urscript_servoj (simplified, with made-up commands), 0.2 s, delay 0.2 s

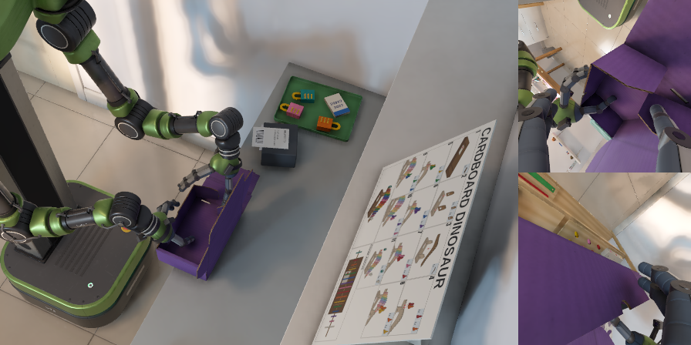R joints -20 -2 120 -5 -76 -106, 503 5 814, 19 65 -73, -79 55 28, 94, tips 0 -56 145, 12 55 147, -12 55 147. L joints 1 19 104 24 -103 -131, 537 87 872, -27 -71 -65, 78 24 -58, 126, tips 0 75 145, 12 -74 147, -12 -74 147. Torso joints 506. Base. Camera 998 -696 2471, -18 49 -85, 91 40 4
right: servoj([-0.3480, -0.0345, 2.0877, -0.0866, -1.3228, -1.8512])
right: rq_move(66)
right: set_thumb([0.000, -0.056, 0.145])
right: set_index([0.012, 0.055, 0.147])
right: set_middle([-0.012, 0.055, 0.147])
left: servoj([0.0135, 0.3263, 1.8148, 0.4149, -1.8054, -2.2929])
left: rq_move(0)
left: set_thumb([0.000, 0.075, 0.145])
left: set_index([0.012, -0.074, 0.147])
left: set_middle([-0.012, -0.074, 0.147])
set_torso([0.506])
set_base([0.000, 0.000, 0.0000])

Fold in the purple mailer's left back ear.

right: servoj([-0.3332, -0.0239, 2.0532, -0.0595, -1.3353, -1.8552])
right: rq_move(31)
right: set_thumb([0.000, -0.073, 0.142])
right: set_index([0.012, 0.055, 0.146])
right: set_middle([-0.012, 0.055, 0.146])
left: servoj([-0.0427, 0.3785, 1.7163, 0.4072, -1.7509, -2.2550])
left: set_thumb([0.000, 0.073, 0.146])
set_torso([0.505])
set_base([0.000, 0.000, -0.0004])
